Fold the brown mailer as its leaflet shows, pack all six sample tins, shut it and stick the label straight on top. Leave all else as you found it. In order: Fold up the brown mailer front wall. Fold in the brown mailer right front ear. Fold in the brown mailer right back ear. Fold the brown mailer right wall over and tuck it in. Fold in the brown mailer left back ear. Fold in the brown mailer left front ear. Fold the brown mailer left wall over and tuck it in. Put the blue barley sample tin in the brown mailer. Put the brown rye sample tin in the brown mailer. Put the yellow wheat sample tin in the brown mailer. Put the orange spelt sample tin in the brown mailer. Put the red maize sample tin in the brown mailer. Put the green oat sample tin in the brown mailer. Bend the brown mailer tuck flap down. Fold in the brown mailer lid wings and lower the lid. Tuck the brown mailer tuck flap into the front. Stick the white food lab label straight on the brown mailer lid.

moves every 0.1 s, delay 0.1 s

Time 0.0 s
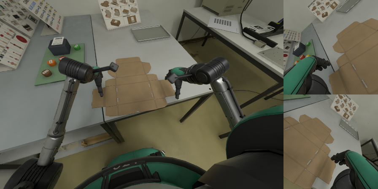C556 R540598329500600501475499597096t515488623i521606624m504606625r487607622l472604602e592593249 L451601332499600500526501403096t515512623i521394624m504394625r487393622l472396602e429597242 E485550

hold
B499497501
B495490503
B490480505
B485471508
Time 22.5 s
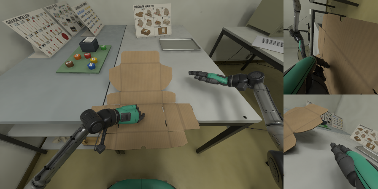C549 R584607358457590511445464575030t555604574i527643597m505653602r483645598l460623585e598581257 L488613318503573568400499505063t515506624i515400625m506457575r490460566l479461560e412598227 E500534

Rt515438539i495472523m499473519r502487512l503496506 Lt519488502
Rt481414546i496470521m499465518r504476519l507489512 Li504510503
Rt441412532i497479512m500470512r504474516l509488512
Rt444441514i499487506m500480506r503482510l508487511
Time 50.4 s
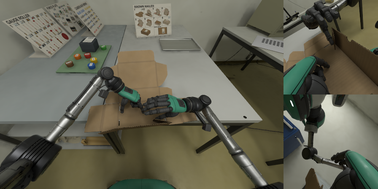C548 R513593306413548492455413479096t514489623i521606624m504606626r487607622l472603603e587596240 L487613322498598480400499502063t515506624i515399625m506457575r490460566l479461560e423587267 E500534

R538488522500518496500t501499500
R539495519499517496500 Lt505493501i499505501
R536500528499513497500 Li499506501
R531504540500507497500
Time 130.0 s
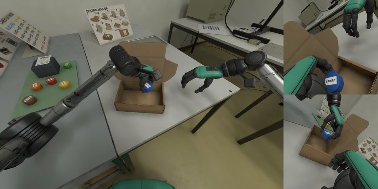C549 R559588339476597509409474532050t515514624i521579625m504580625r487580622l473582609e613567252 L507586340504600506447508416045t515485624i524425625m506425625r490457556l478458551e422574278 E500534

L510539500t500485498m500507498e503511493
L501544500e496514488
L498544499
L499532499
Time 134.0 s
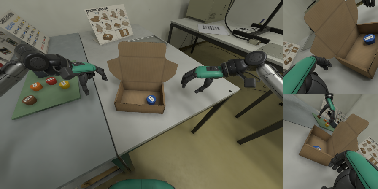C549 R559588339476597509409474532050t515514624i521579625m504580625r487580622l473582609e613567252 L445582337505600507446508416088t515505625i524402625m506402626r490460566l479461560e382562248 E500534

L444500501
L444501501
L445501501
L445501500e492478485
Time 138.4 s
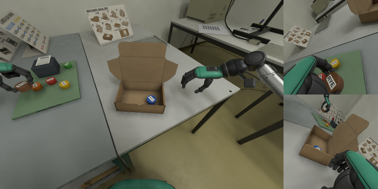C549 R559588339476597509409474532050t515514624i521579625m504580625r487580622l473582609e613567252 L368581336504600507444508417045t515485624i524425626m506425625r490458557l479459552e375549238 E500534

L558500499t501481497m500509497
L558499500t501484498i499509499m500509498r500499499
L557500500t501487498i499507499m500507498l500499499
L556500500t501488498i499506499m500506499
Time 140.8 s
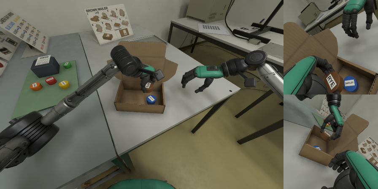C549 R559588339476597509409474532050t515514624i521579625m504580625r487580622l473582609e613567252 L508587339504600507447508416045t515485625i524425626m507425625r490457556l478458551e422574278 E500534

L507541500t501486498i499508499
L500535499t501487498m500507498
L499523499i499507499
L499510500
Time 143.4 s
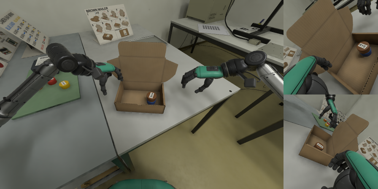C549 R559588339476597509409474532050t515514624i521579625m504580625r487580622l473582609e613567252 L463582338504600507446508416088t515505624i524402626m507402626r490460565l479460559e394568261 E500534

L445499506r500500501
L446499510
L447500514500501500500
L448501518
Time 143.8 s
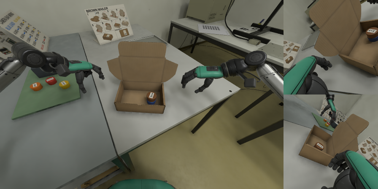C549 R559588339476597509409474532050t515514624i521579625m504580625r487580622l473582609e613567252 L440582341504600507446508416088t515505624i524402626m507402626r490460566l479461560e384562250 E500534

L448501521
L449501522
L450502523500500500500
L450502523
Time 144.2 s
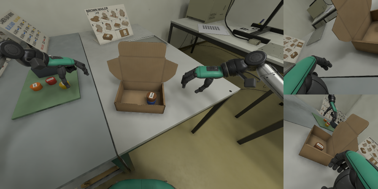C549 R559588339476597509409474532050t515514624i521579625m504580625r487580622l473582609e613567252 L418582349505600507445508417088t515505624i524402626m507402626r490460566l479461560e382559249 E500534

L450501523
L450501523
L450501523
L450501523501501501500
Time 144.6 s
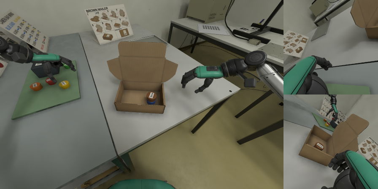C549 R559588339476597509409474532050t515514624i521579625m504580625r487580622l473582609e613567252 L397583359505600506445508417088t515505624i524402626m507402626r490460566l479461560e385559256 E500534

L454502522
L471501514
hold
L498499500
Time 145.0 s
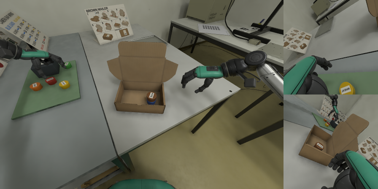C549 R559588339476597509409474532050t515514624i521579625m504580625r487580622l473582609e613567252 L382583366506600507444509418088t515505624i524402626m507402626r490460566l479461560e391553267 E500534

hold
L500503500t500495501i500501500m500502500
L500520500t500490501i500507500m500508500
L499539500t500487500i500510499m500511499
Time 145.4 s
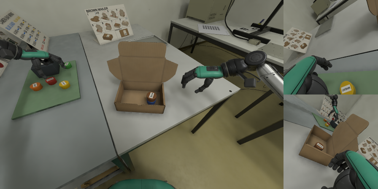C549 R559588339476597509409474532050t515514624i521579625m504580625r487580622l473582609e613567252 L382584366505600507444509417085t515503624i524403626m507403626r490460566l479461560e391553268 E500534

L499547500t500489500i500510500m500511500
L500543500t500490500i500510500m500512500
L500533500t500489500i500512500m500512500
L500522500i500511500m500505500
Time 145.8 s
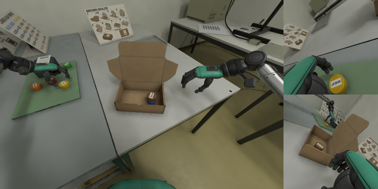C549 R559588339476597509409474532050t515514624i521579625m504580625r487580622l473582609e613567252 L381603366505600507444508417057t515489625i523416626m507418626r490460566l479461560e393559267 E500534

L500512500t500498500i500504500m500505500
L500506499t500502500m500501500
Lt501485498i499508499m499509498r500500498l500500498
Lt502467491i499517496m499516495r500500497l501500497
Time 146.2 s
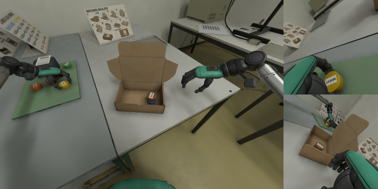C549 R559588339476597509409474532050t515514624i521579625m504580625r487580622l473582609e613567252 L381608366505600507444509417048t515486625i524422626m507422626r490460566l479461560e395561268 E500534

Lt504457484i498523494m499522492
Lt503463488i498519496m500518494r500500497l501499497
Lt502467490i498519496m500519495r500500497
L500495500t501473493i498515497m500515496l501500498
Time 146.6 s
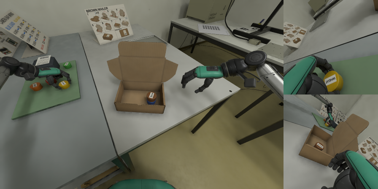C549 R559588339476597509409474532050t515514624i521579625m504580625r487580622l473582609e613567252 L381608366505600507444509417043t516482624i524424625m506424625r490460562l479461556e395561268 E500534

L500477500t501480496i499512498m500512498r500500497l500500498e494491498
L500457500t501485497i499509499m500509498l500500498e490485497
L501445499t500489498i499507499m500507498r500500497l500500498
L505448497t500492499i499505500m500505499l500499498
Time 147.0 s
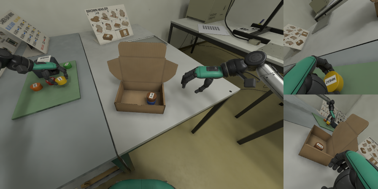C549 R559588339476597509409474532050t515514624i521579625m504580625r487580622l473582609e613567252 L381596366505600507444509417044t515484624i524424625m506424625r490460559l479460554e392558267 E500534

L519459492t500493499i499504499m500504499r500499498
L533474485t500489499i499505499m500505499
L544489479499499500500t501484498i499507499m500507499r499498499l500499499
L548496477t501480497i499509499m500509498
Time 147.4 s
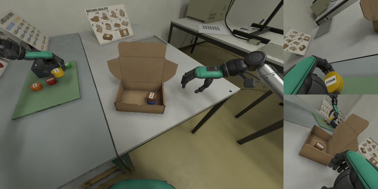C549 R559588339476597509409474532050t515514624i521579625m504580625r487580622l473582609e613567252 L391581362504600507445508417045t515485624i524425625m506424625r491459557l479459552e388556262 E500534

L550500477t502479496i499510498m500510497l500499499
L550500477t501481496i499510498m500510497r500498499e490501480
L549500477t501483497i499509499m500509498
L549499477i499508499m500508498
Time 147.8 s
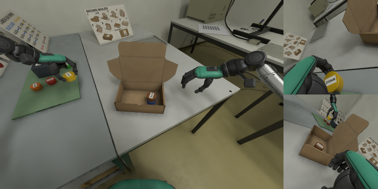C549 R559588339476597509409474532050t515514624i521579625m504580625r487580622l473582609e613567252 L412581352503600507445508417044t515484624i524425625m506425625r490458556l478458551e383558252 E500534

L550500477t501484497
L550500478500499499500t501484498
L550500480t501485498i499507499
L551500483m500507498
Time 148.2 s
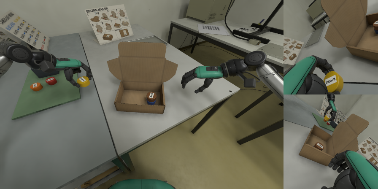C549 R559588339476597509409474532050t515514624i521579625m504580625r487580622l473582609e613567252 L433581343504600507446508416044t515484624i524425625m506425625r490457556l478458551e381559248 E500534

L552500487
L553501490t501486498
L554501495
L554501498
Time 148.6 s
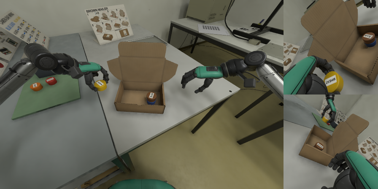C549 R559588339476597509409474532050t515514624i521579625m504580625r487580622l473582609e613567252 L455582338504600507446508416044t515484624i524425626m506425625r490457556l478458551e386564253 E500534

L554501501t501485498
L554502503
L554502504
L552503504
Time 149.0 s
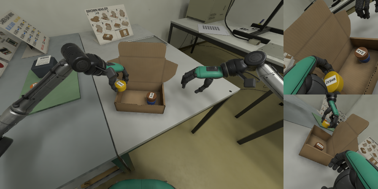C549 R559588339476597509409474532050t515514624i521579625m504580625r487580622l473582609e613567252 L477583339504600507446508416044t515484624i524425626m506425625r490457556l478458551e399570266 E500534

L548510503
L541519503
L526530502e515510502
L510539500500499499500
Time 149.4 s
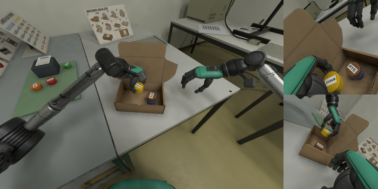C549 R559588339476597509409474532050t515514624i521579625m504580625r487580622l473582609e613567252 L496589341504600507446508416044t515484624i524425626m506425625r490457556l478458551e414574274 E500534

L501544500
L499542499
L499532499
L499521499
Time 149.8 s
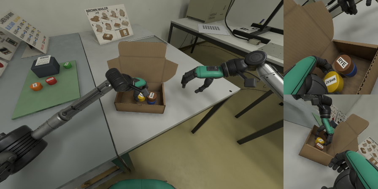C549 R559588339476597509409474532050t515514624i521579625m504580625r487580622l473582609e613567252 L497606341505600506447508416044t515484624i524425626m506425625r490457556l478458551e415579270 E500534

L500509500
L500503500
hold
hold
L500500500t500489499i499505499m500505499
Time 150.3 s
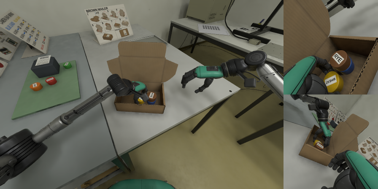C549 R559588339476597509409474532050t515514624i521579625m504580625r487580622l473582609e613567252 L497610341505600507447508416044t515484624i524425626m506425625r490457556l478458551e414581268 E500534

Lt500496500i500502500m500502500
L500500500500500501500t500501500i500499500m500499500
Lt500501500i500498500
Lt500501500i500498500m500498500
L499496499t500502500i500497500m500497500
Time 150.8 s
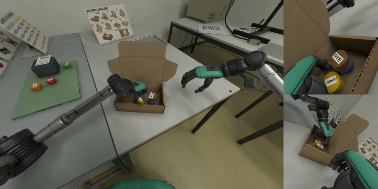C549 R559588339476597509409474532050t515514624i521579625m504580625r487580622l473582609e613567252 L497610341504600507447508416048t515486625i524423626m506423625r490457556l478458551e415581268 E500534

L499478499t500505500i500494500m500493500r500501501l500501501
L499458500t500510500i500489500m500489500r500500503
L497447500t500514500i500485500m500485500r500501504l500502505
L492449499500499500500t500514500i500485500m500485500r500503505l500501504e496481514
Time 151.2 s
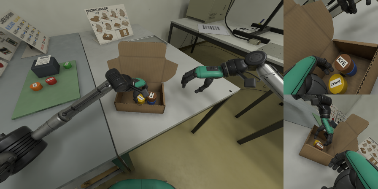C549 R559588339476597509409474532050t515514624i521579625m504580625r487580622l473582609e613567252 L497602341504600507447508416059t515491625i524417626m506417625r490458557l478459552e415579270 E500534

L477460498500496500500r500502506
L461473497499493500500r500500504l501501503
L450486496499492500500r500499503l501501503
L447493495500491500500r500500502
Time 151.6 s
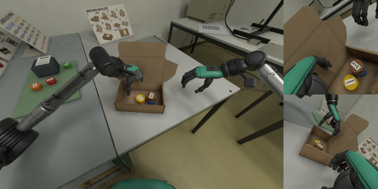C549 R559588339476597509409474532050t515514624i521579625m504580625r487580622l473582609e613567252 L488585340504600507452508413088t515505625i524402626m506402626r490460564l478460556e409572272 E500534

L446497495500491500500l500500502
L447497496499491500500r500501501
L446497498499491500500
L446498500500491501500
